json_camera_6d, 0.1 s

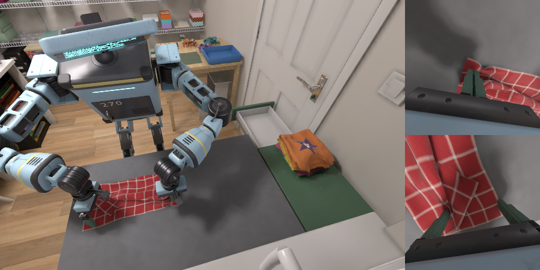R -430 308 771, 2 75 66, 9 65 -75, 109. L -120 263 792, -1 68 73, -97 19 -18, 2. Base. Camera 1553, 0 -69 -73
{"right": {"position": [-0.430, 0.308, 0.771], "rotation": [0.996, -0.074, 0.057, 0.092, 0.653, -0.752], "gripper": 0.109}, "left": {"position": [-0.120, 0.263, 0.792], "rotation": [0.258, 0.709, -0.657, -0.966, 0.185, -0.180], "gripper": 0.002}, "base": [0.000, 0.000, 0.000]}

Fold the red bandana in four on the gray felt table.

{"right": {"position": [-0.429, 0.306, 0.768], "rotation": [0.996, -0.069, 0.056, 0.087, 0.654, -0.751], "gripper": 0.110}, "left": {"position": [-0.120, 0.263, 0.791], "rotation": [0.258, 0.708, -0.657, -0.966, 0.186, -0.179], "gripper": 0.002}, "base": [0.000, 0.000, 0.000]}
